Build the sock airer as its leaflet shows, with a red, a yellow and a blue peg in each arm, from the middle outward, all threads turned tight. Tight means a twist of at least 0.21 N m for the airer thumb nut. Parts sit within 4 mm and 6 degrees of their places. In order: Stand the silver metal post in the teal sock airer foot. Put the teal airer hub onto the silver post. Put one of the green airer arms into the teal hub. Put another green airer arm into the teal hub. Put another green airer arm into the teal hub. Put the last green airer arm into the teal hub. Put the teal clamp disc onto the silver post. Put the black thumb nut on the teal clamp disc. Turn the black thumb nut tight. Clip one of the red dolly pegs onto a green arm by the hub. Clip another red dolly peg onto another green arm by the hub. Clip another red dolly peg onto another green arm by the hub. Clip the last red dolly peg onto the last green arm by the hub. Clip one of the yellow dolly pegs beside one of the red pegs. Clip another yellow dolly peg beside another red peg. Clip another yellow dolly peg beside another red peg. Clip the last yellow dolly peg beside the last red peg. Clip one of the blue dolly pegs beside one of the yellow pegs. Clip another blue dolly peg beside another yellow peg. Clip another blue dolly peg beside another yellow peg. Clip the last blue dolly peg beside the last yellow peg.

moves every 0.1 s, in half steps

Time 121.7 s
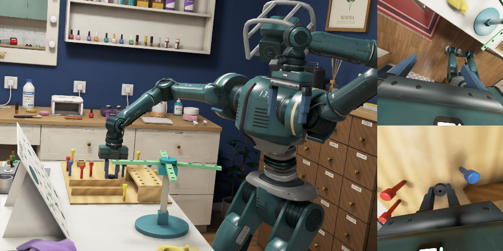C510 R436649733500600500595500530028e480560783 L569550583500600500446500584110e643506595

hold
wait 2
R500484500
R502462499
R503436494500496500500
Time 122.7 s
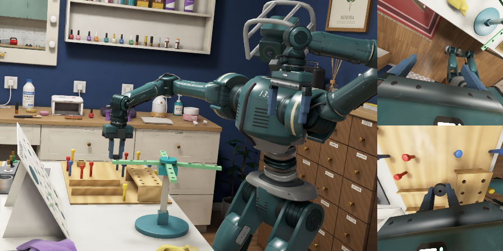C510 R440623723499600500587501550028e482555786 L569550583500600500446500584110e643506595

R540434409502448499500e470476457
R543448402500442500500e467478447
R546456399500440500500e465482439
R546460394500438500500e464482428
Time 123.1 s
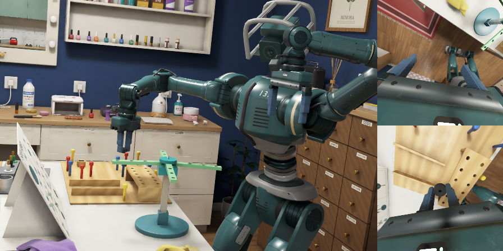C510 R450612701499600500556500583028e475550774 L569550583500600500446500584110e643506595

R548464393499438498500e468478422
R548464393500438500500
R546464394500438500500
R547464392500436500500
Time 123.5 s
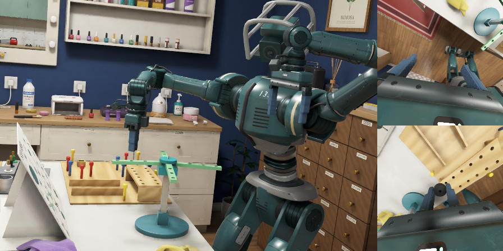C510 R461604677500600500511500599028e468545755 L569550583500600500446500584110e643506595

R546466394500438500500
R546464394500440500500
R547464396500440500500e506476400
R546464394498438501500
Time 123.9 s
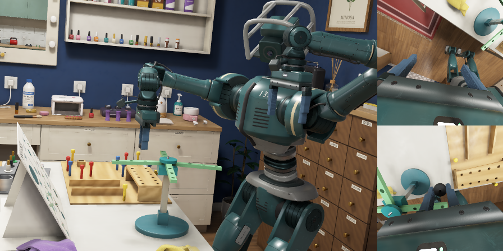C510 R471596654500600501465499594028e468541732 L569551583500600500446500584110e643506595

R546464394500436500500
R548464393500436500500
R548466393498438501500
R543472398498440501500
